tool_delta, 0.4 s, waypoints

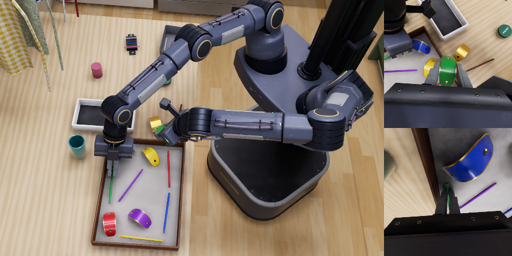R -168 1243 602, -9 90 -42, 99 10 0, 5. L -16 1155 702, -45 82 36, 62 -1 79, 34. Camera 1270, 5 85 53, 100 -6 0

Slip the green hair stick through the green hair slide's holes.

R524506419489497475495 L500500500500500500466
